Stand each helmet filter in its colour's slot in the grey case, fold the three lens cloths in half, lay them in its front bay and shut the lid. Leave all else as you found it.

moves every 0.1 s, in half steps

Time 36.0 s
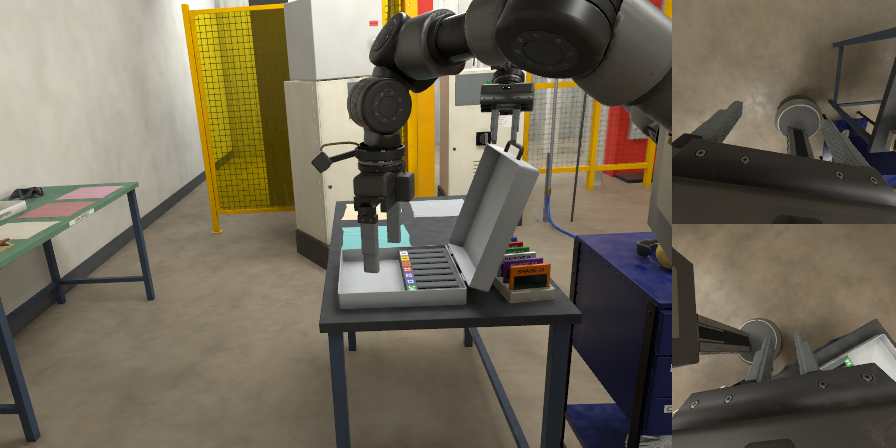C518 R586550526480582446406500534029e656503597 L512571424500600500535500594110e553493378

B500500527
B500500517
R503500503 L501498504
B505500501
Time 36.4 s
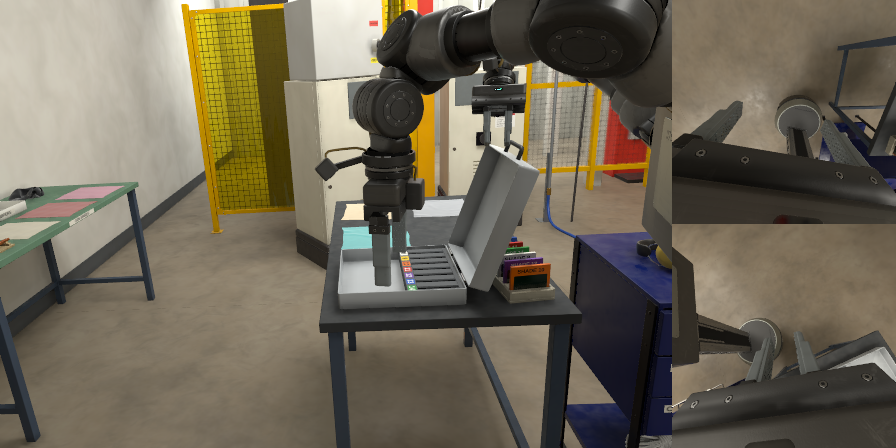C518 R581550522483582445404500529029e648503596 L513571416500600500529500596110e557493372

B516500499
B528500499
B539500499
B549500500
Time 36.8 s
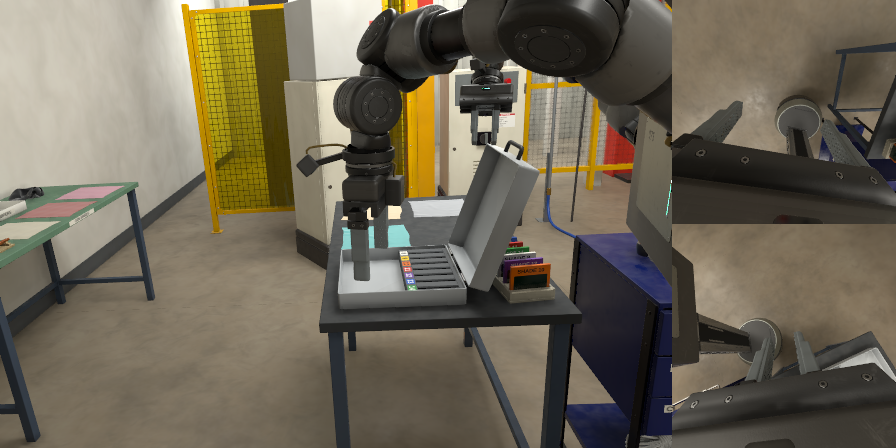C518 R573549525483582445404499529029e638503599 L504570420499600500529500596110e547493375

B557500500
B561500500
L500500500 B564500499
B566500499
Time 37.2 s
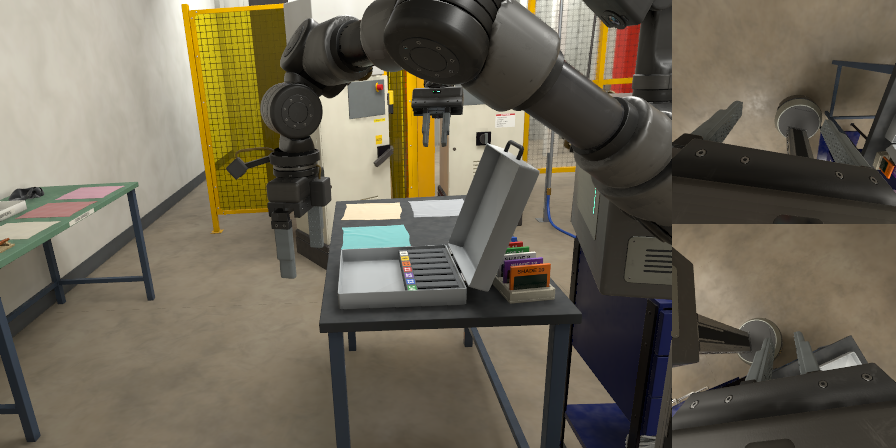C518 R547550533483582445404500529029e613503607 L478571427500600500530500596110e522493383

B564500499
B559500500
B554500500
B545500500
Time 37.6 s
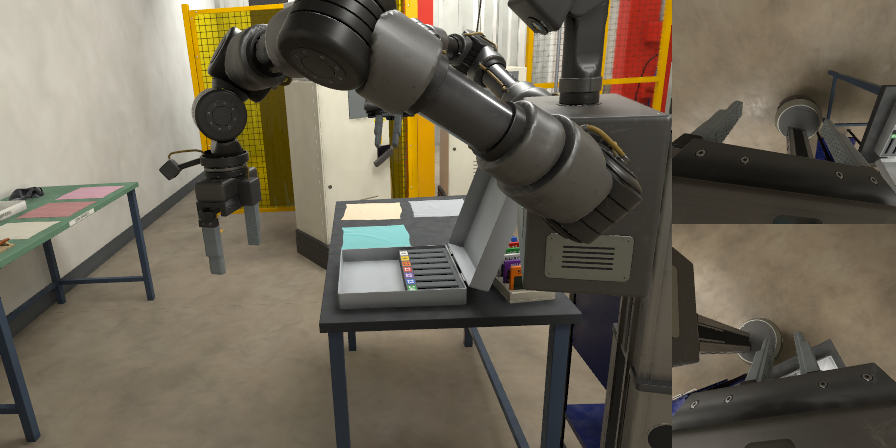C518 R521550541483582445404500529029e589503615 L453572435500600500530500596110e497493391

B535500500
B523500500
B511500500
B502500497
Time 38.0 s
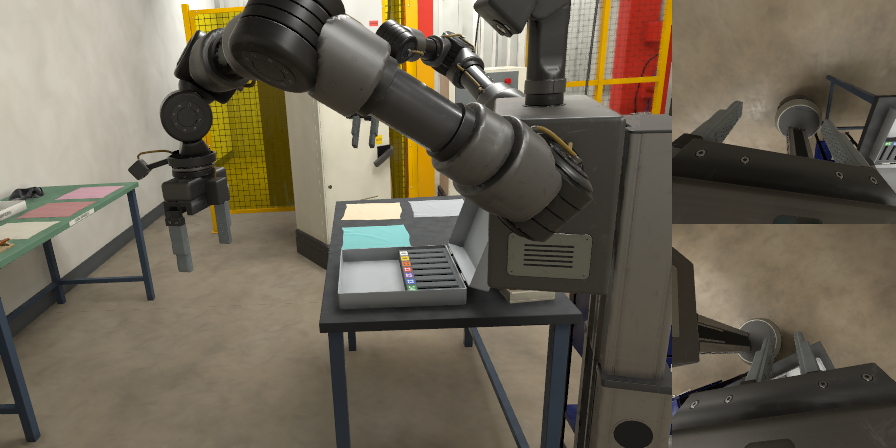C518 R511550544483582445404500529029e578503618 L442572439500600500530500596110e487493394

B499500491
B499500482
B500500474
R497502505 L497502505 B500500466
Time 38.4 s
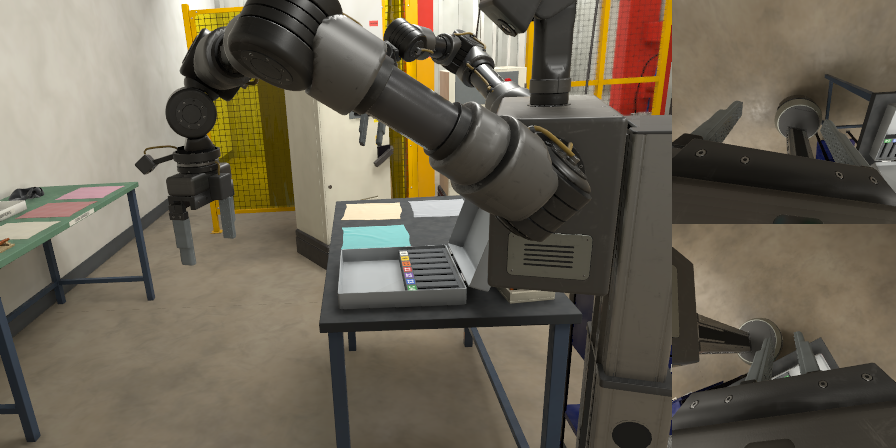C518 R516549547480582446406500534029e586503618 L443571445500600500534500594110e484493399

B500500459
B500500453
R506498500 L504496502 B500500446
B500500440
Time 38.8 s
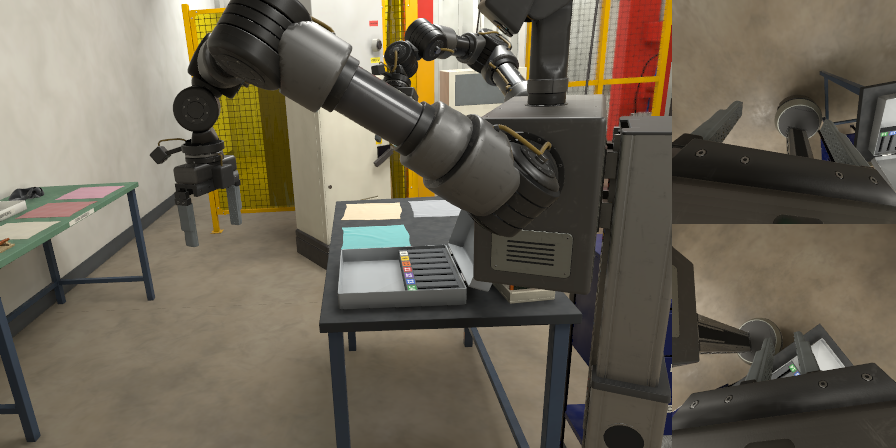C518 R527550559473582449411500546029e606503619 L440571468500600500547500588110e475493416

B500500434
B500500429
R501500502 B500500426
R503500500500502500500 B500500422
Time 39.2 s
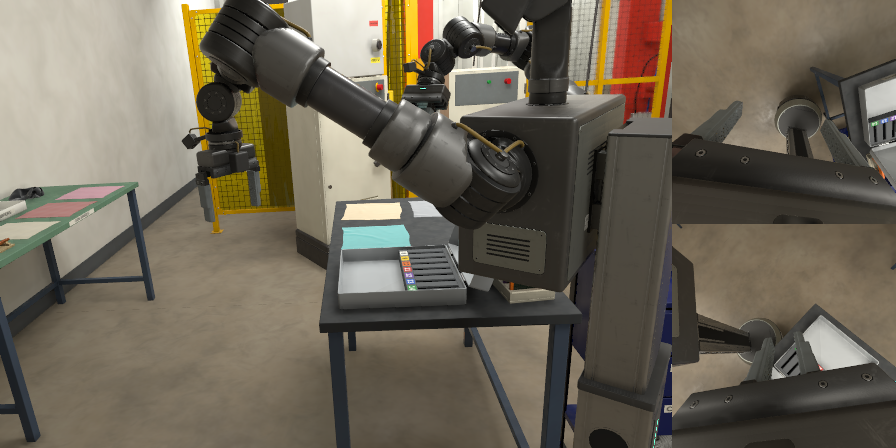C518 R547550572463582456423500564029e638503614 L443571501500600500564500577110e467493443

R504498499 B500500420
B500500417
L501500502 B500500416
B500500415
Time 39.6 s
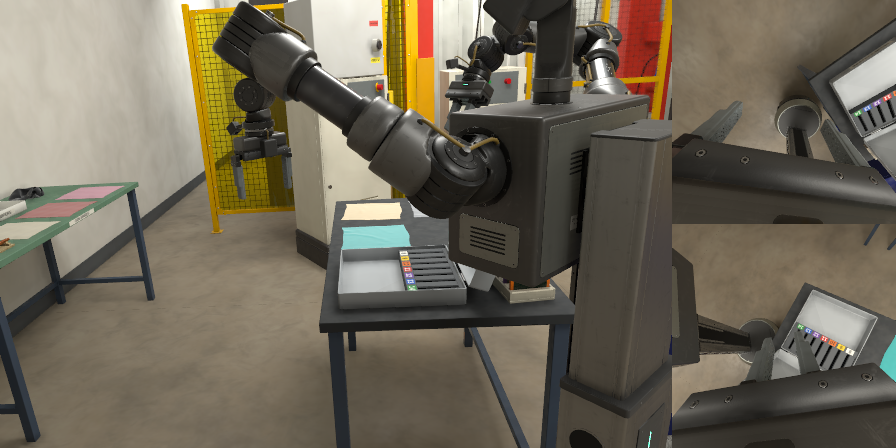C518 R574549581453582466441500581029e672503600 L456571538500600500581500559110e464493476

B500500415
B500500417
B500500419
B500500421
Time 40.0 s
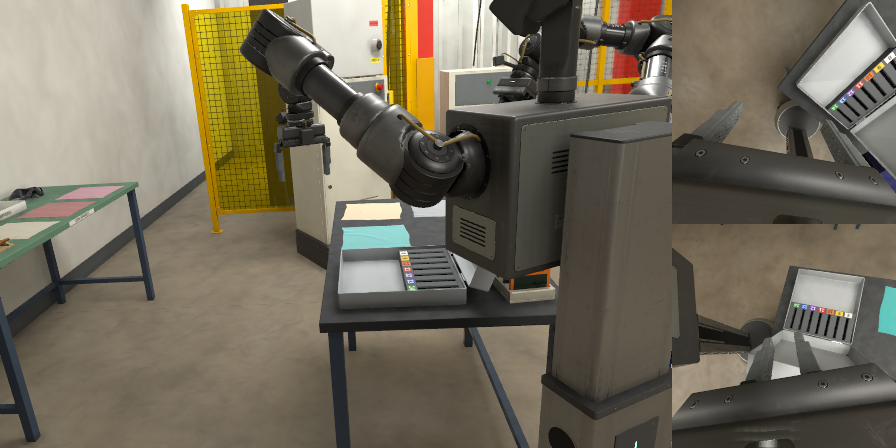C518 R599550584447582477460500592029e702503578 L475571567500600500592500540110e470493509

R499500498 B500500424
B500500430
L497500497 B500500433
B500500439
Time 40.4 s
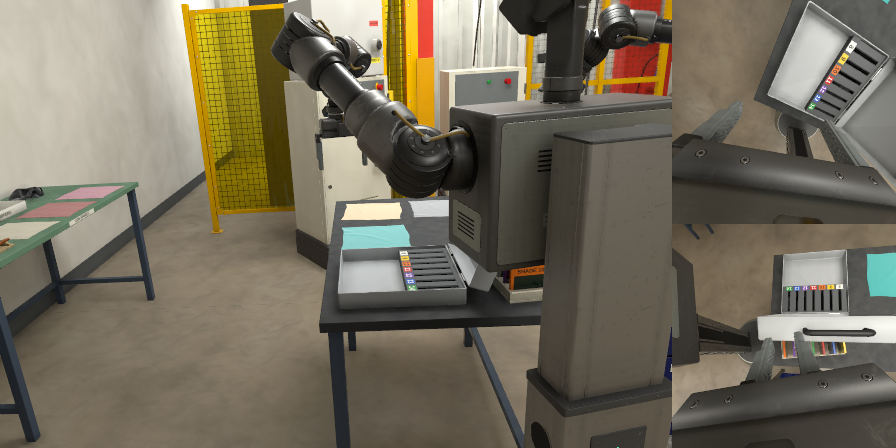C518 R627550580443582491484500599029e723504554 L502571595500600500599500516110e482493536

B500500445
B500500452
R497500500 B500500458
B500500466
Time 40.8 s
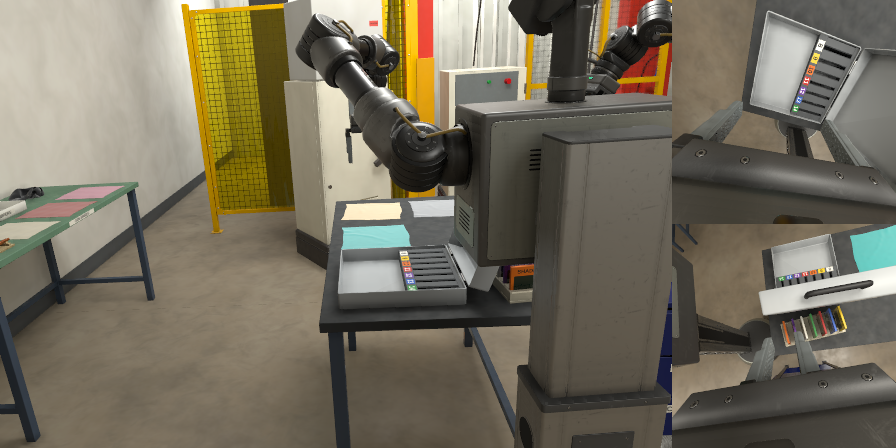C518 R643550575442582500499500600029e734504534 L522571607500600500600500502110e493493552

L497500500 B500500473
B500500482
R497498500500498500500 L496500498 B500500490
L496500498
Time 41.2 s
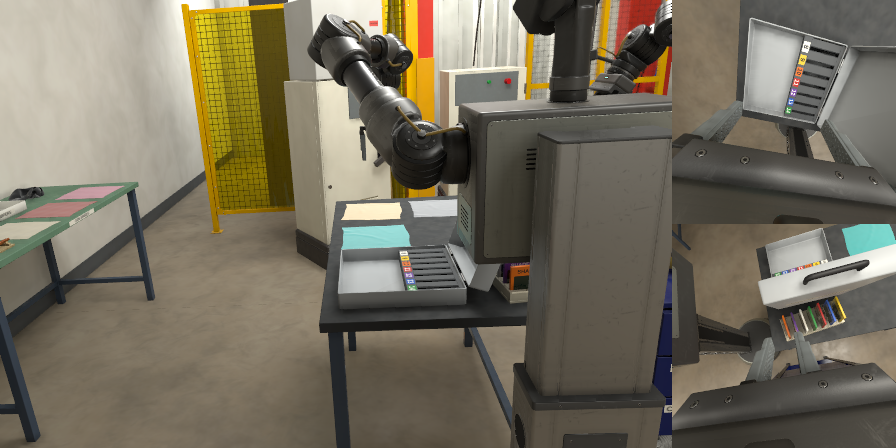C518 R650550572442582503505500600029e738503526 L530571612500600500600500496110e498493558

R496500501
hold
hold
hold
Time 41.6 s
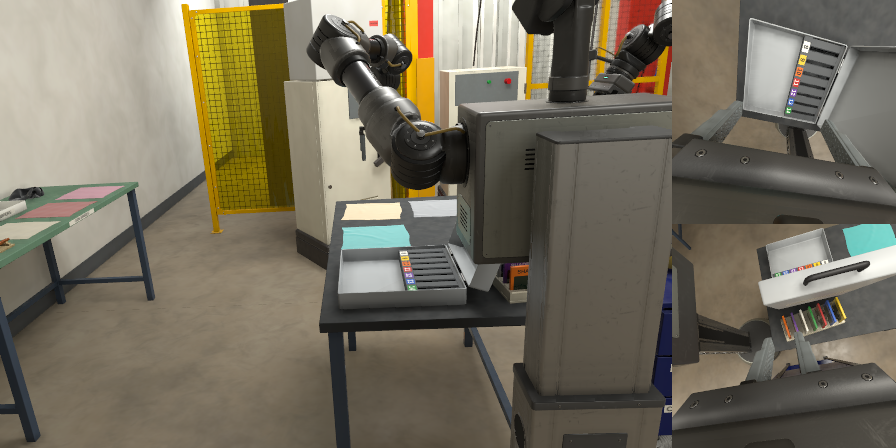C518 R649550572442582503504500600029e738503526 L530571612500600500600500496110e498493558

R502514499
R500530497500498500500
R497556497500496500500
R497578497500494500500
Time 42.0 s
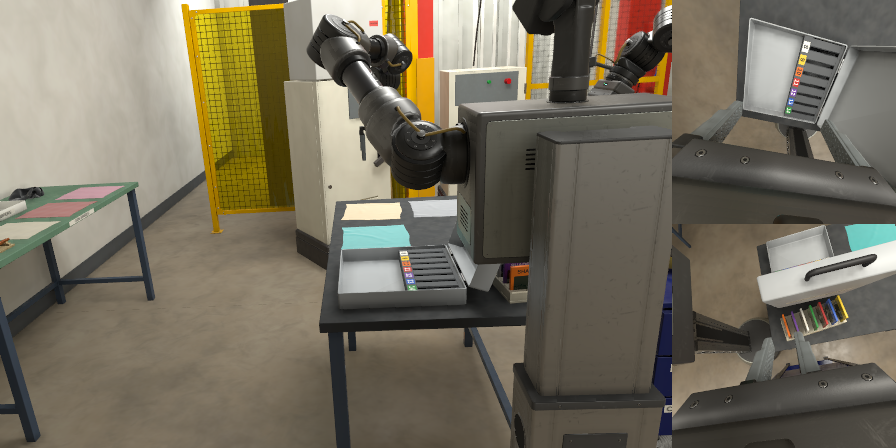C518 R649555572442582502503500600029e738506528 L530571611500600500600500496110e498493558

R499596496500494500500
R500604494500494500500e507542520
R500606494500494500500e505542522
R500606494500494500500e502546524
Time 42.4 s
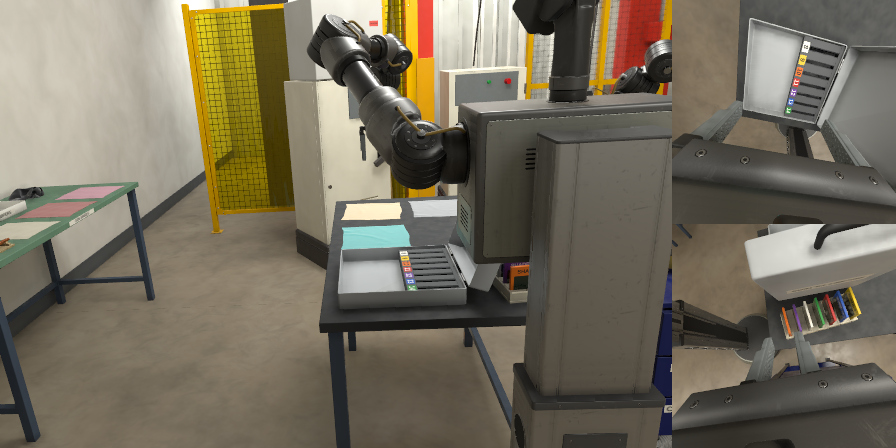C518 R649576571442582499498500600029e740515532 L530571612500600500600500496110e498493558

R499606493500492500500e501550526
R498606494
R495600497502494499500
R489596496
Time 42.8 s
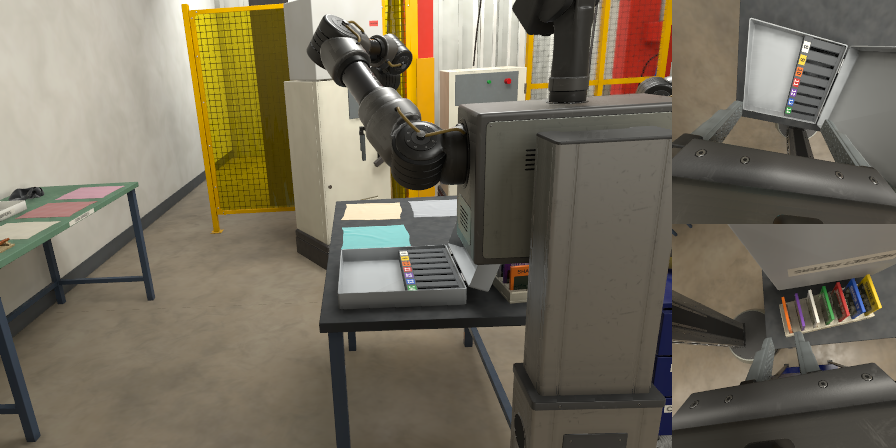C518 R648597570443582496493500600029e739525538 L530571612500600500600500496110e498493558

R482588497500498500500
R475582498e477542538
R470576502
R469576500
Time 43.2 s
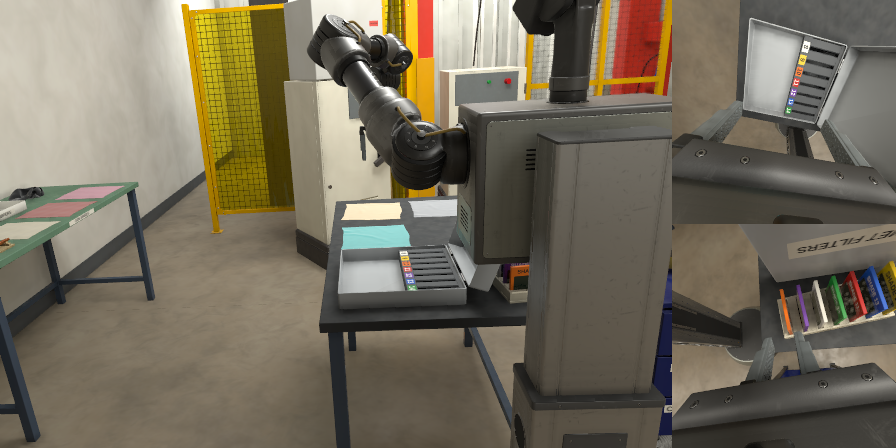C518 R644612570443582495492500600029e735535546 L530571612500600500600500496110e498493558

R469576500
R469574500
R472570501
R473564499
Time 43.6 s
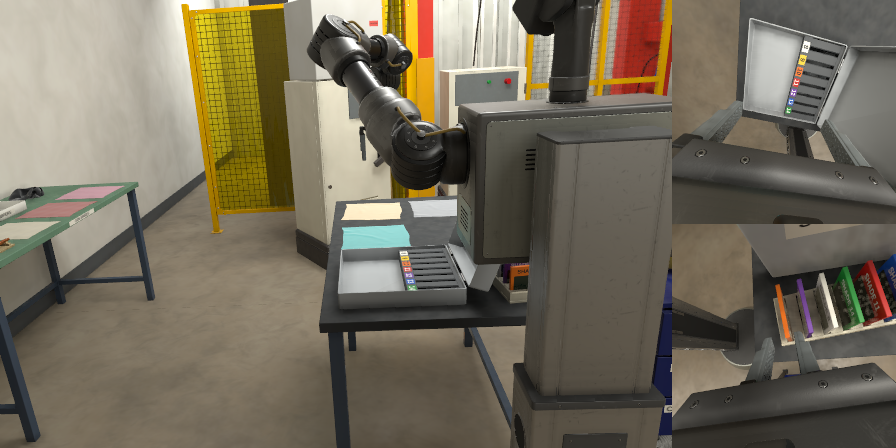C518 R637630570443582495492500600029e730545553 L530571612500600500600500496110e498493558

R482550500e475530524
R487532500502500499500e482516516
R493514501
hold
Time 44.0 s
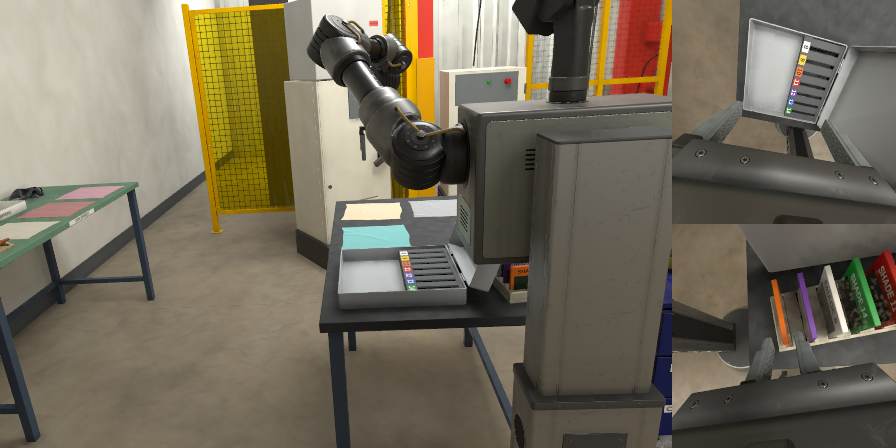C518 R634637570443582496492500600029e726550556 L530571612500600500600500496110e498493558

hold
hold
hold
R496506498
R490514498
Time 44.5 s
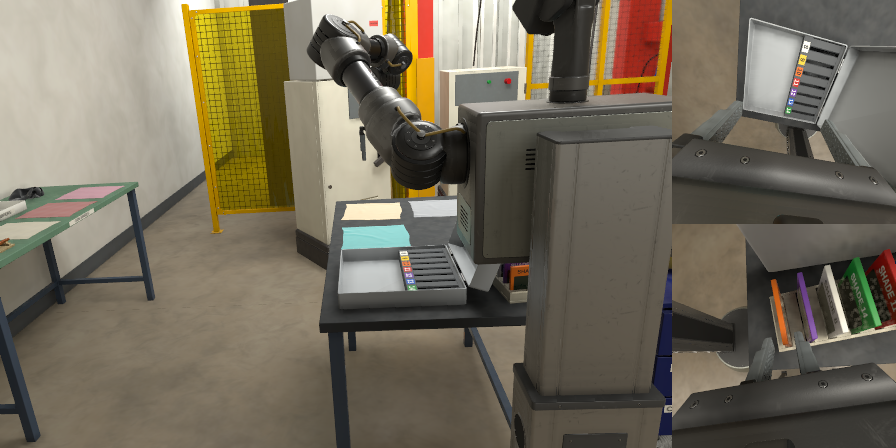C518 R634637570443582496492500600029e726550556 L530571612500600500600500496110e498493558

R482526497
R475534498
R470540499
R470540499
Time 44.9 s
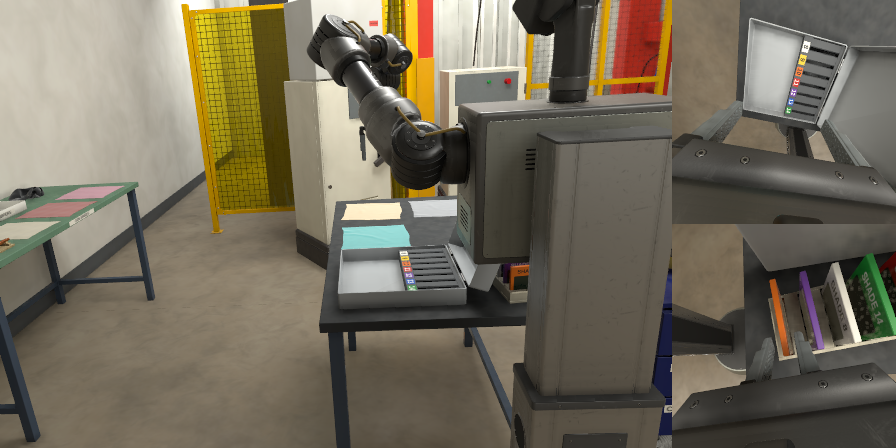C518 R629644569443582496492500600029e721556559 L530571612500600500600500496110e498493558

R477532498
R485520497
R494510500
hold
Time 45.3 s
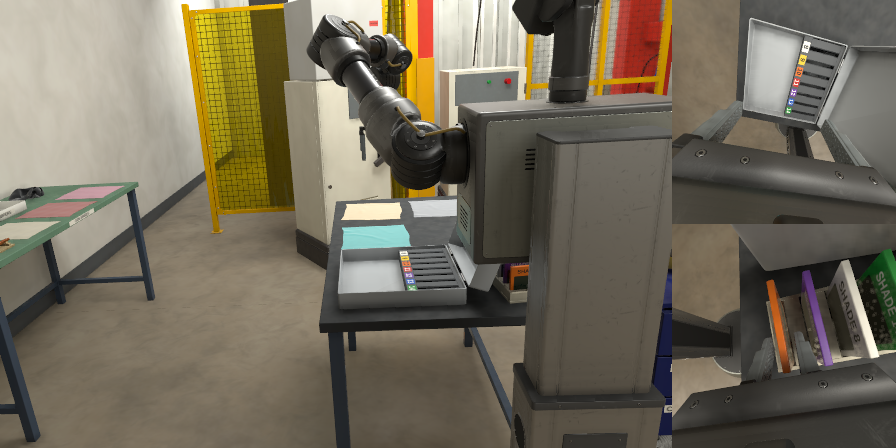C518 R625649569443582496492500600029e718560561 L530571612500600500600500496110e498493558

hold
hold
R499500498500500500495
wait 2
R500498500500500500495
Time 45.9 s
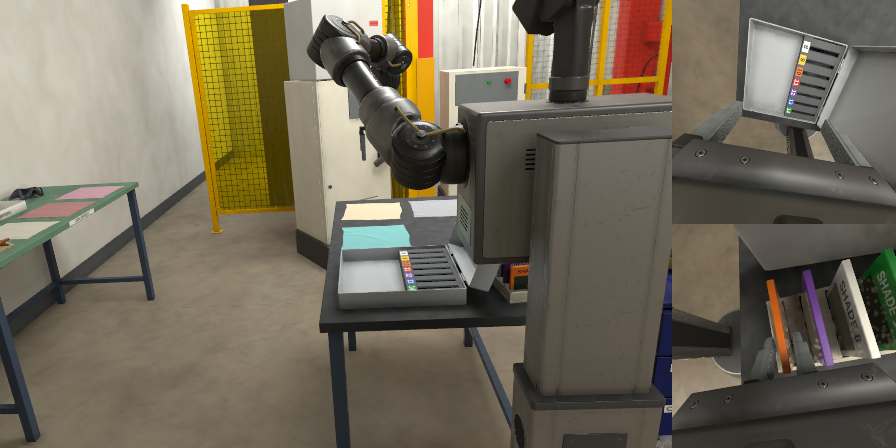C518 R625649569443582496492500600024e718560561 L530571612500600500600500496110e498493558

R500498500500500500495
R500500500500500500495
R500500500500500500495
R500500500500500500495
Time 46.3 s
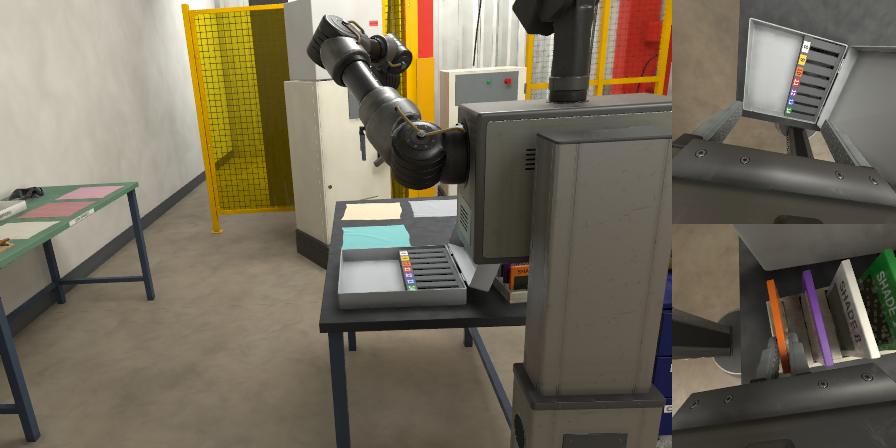C518 R625649569443582496492500600014e718560561 L530571612500600500600500496110e498493558

R500500500500500500496
R502500499500500500497
R502500499500500500497
hold
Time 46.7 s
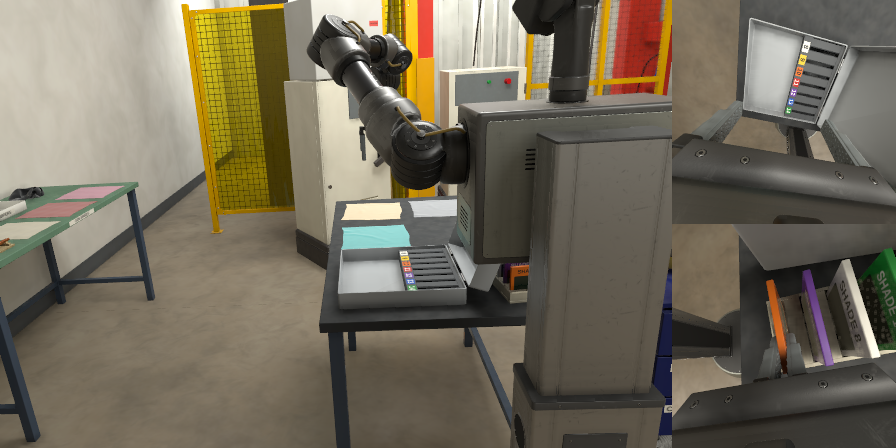C518 R626649569443582496492500600008e718560561 L530571612500600500600500496110e498493558

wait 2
R500496500 L500504497502504499500
R500492500 L502510493502510499493
R498484501 L505520488503518497500
R500478500 L507528484505526496486
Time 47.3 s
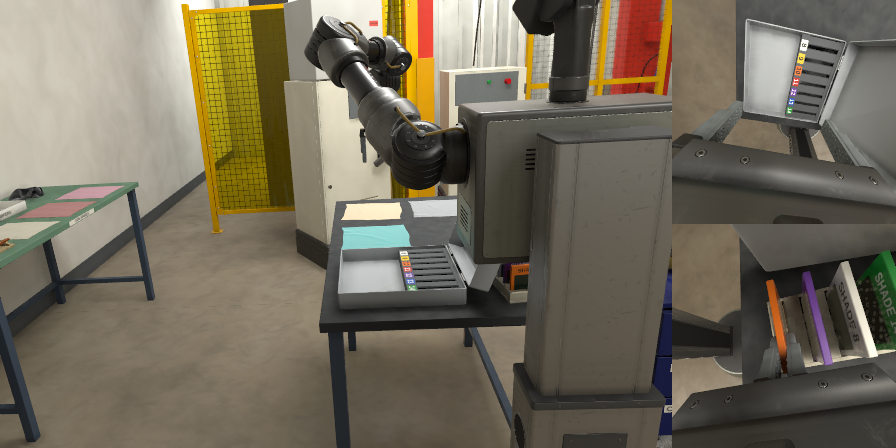C518 R626648569443582496492500600008e718559561 L530573610501600501599499489109e496494558

R500472500e500476503 L509534479505530493500
R499468498 L507536478505534493494
R499466498 L507538478506534492500
R499468498 L510538478506534492493
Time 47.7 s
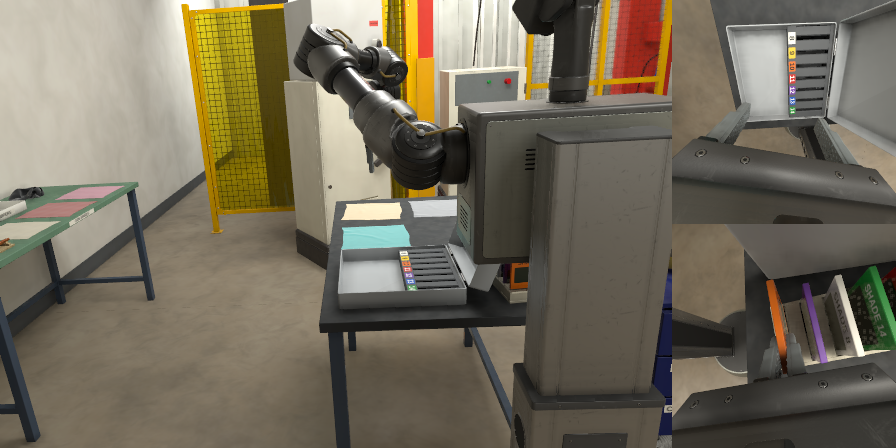C518 R626642569443582496492500600008e719554561 L532581606506600504594496467090e489498556

R496472485 L510538478505534493500
R490480469500502500500 L509538477505534493494
R483490443498506501500 L509538477508534494500
R476500423498508501500 L511538475508536494493
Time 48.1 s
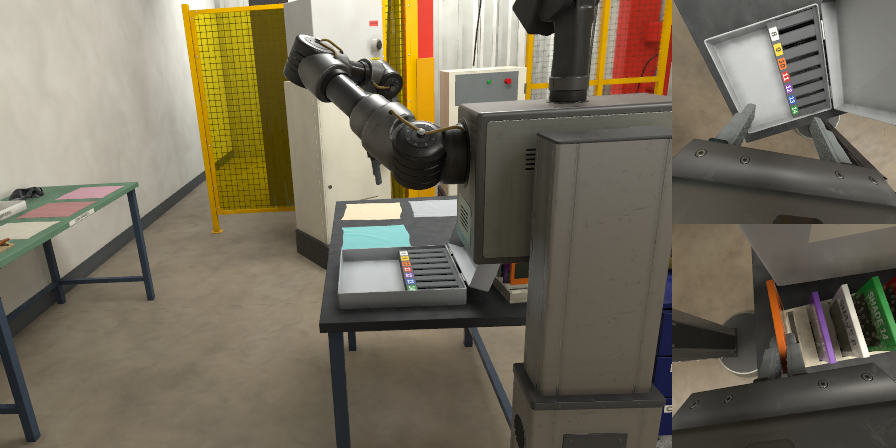C518 R624637563443582497494500600008e719553561 L534588602512599506583494445077e483503555

R472508414500508500500e482528510 L509536477505534493500
R467514415500508500500e469536516 L510536478505534493494
R462522427500508500500e459548519 L509540477505534493500
R459528443498506501500e452552517 L509540477505536493493
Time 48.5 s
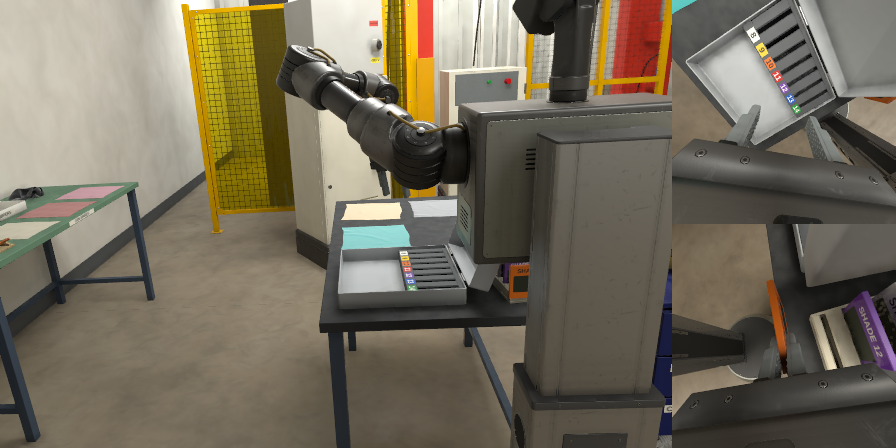C518 R617640547443582500500500600008e714561563 L536596597517598507567493426064e478508555

R458532457498504501500 L509538477506536492500e476538499
R463532469500504500500 L509538477506534492494e474548501
R471526478 L509538477505534493500e473546499
R480516486500502500500 L511538475506534495493e482536500
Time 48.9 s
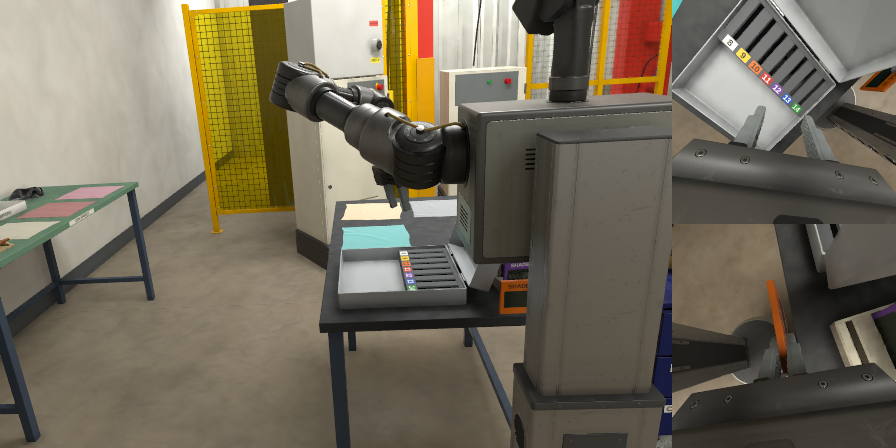C518 R610646540443582502503500600008e705570566 L538604592524597505546493412051e473516555

R490508495 L511536475508534494500e486528499
R499502498 L511538475505534493494
L511538475505534493500
L509538477505534493493
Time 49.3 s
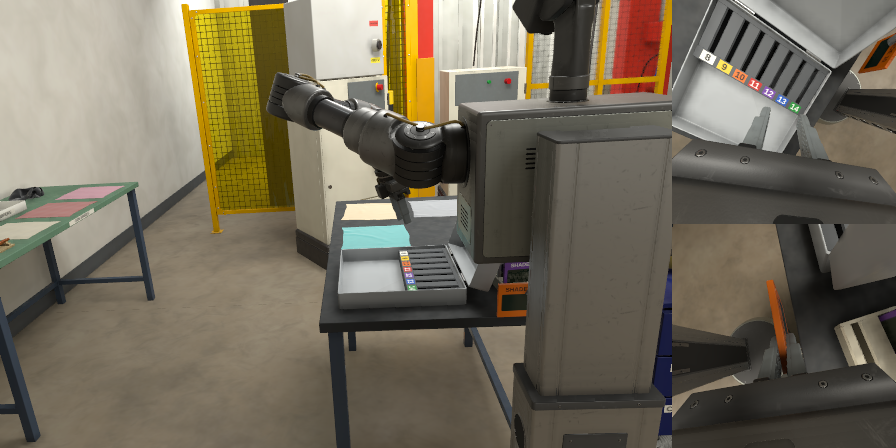C518 R609648539443582502503500600008e703572567 L540612588529596503524496403038e471522555

L509538474506534492500
L512538471506532492497
L517542462505526496500
L525546452503520497500
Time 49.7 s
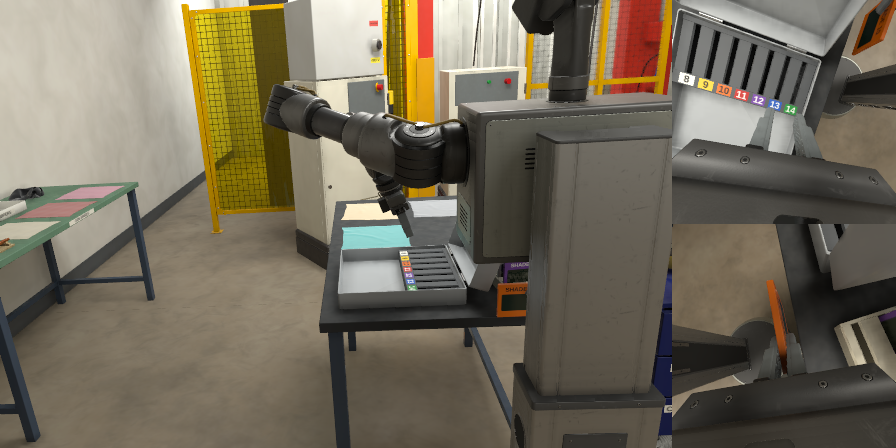C518 R608647539443582502503500600008e703572567 L542620582533594500502499400028e470528556

L533552440502512499500e514530520
L540554432e514542522
L544554426e516562525
L549554425e527562532
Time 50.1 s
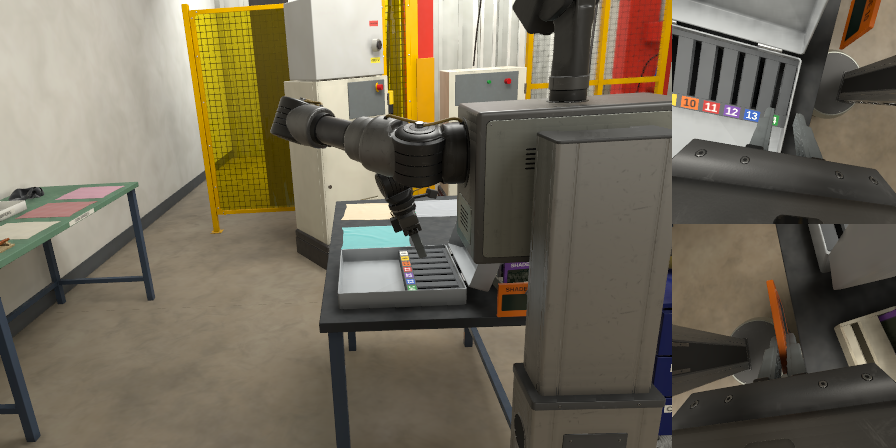C518 R609647539443582502503500600008e703571567 L550631569534594499496500400028e472537560

L553552426
L560544428
L567538430
L571534432
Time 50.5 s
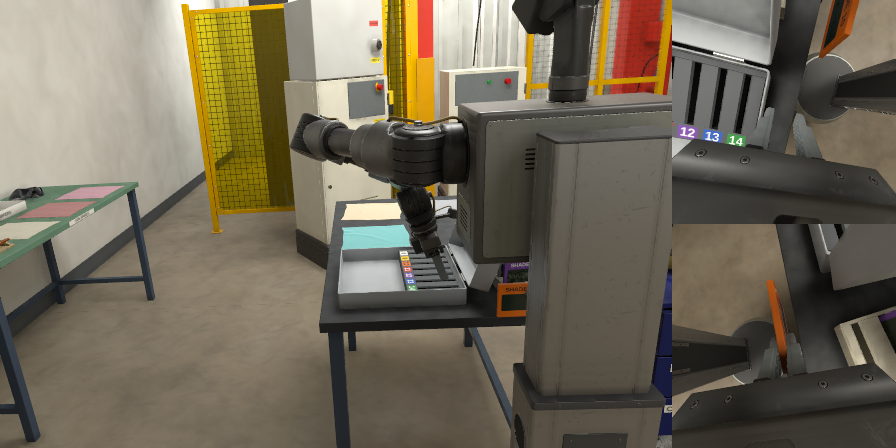C518 R609647539443582502503500600008e703572567 L562640554534594499497500400028e485548570

L572530439
L572526446e615536549
L572518458
L565510468
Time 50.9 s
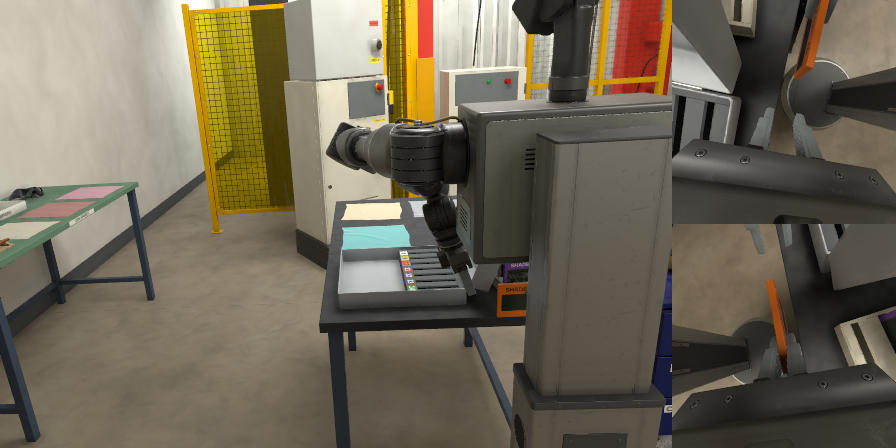C518 R609648539443582502503500600008e703572567 L576646543534594499497500400028e507556580

L550506479
L531504487
L513502494
hold
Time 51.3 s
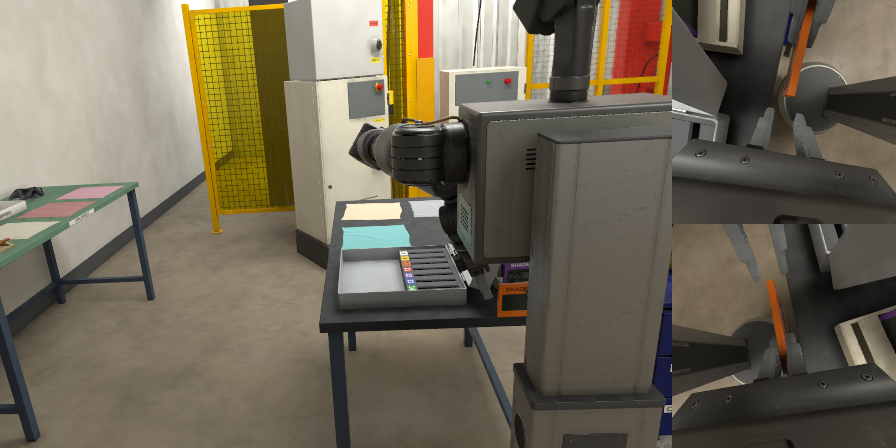C518 R609647539443582502503500600008e703572567 L584647540534594499497500400028e519557582

hold
hold
hold
L506500500
L513500500
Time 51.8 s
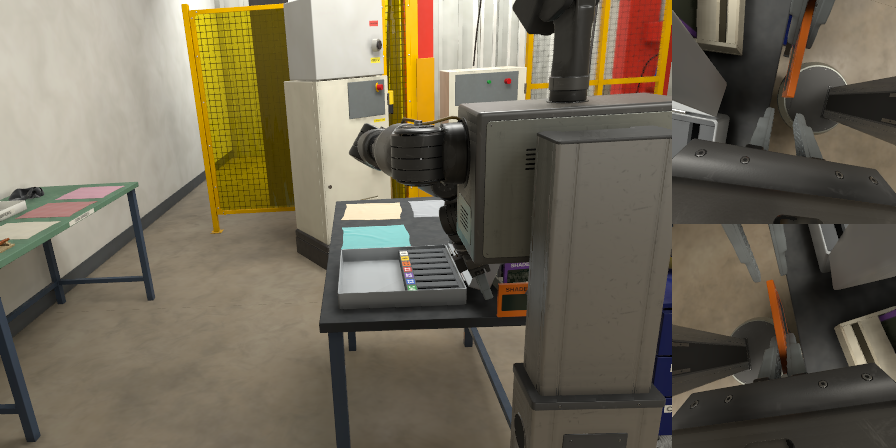C518 R609647539443582502503500600008e703572567 L584647540534594499497500400028e519557582

L523500499
L533502498
L544502499
L548502498
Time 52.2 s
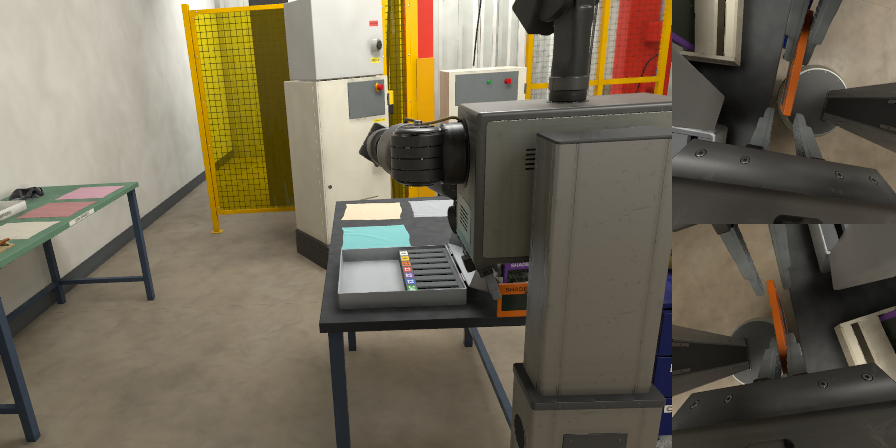C518 R609647539443582502503500600008e703572567 L591647540534594499496500400028e527557583

L546502498
L538502499
L528502499
L518502500
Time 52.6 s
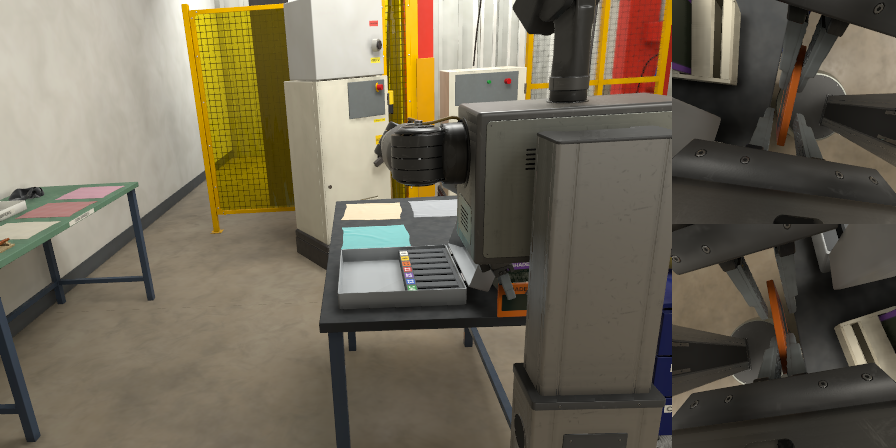C518 R609647539443582502503500600008e703572567 L599648540534594499497500400028e536557584

L510500499
hold
hold
hold
L500500500500500500495
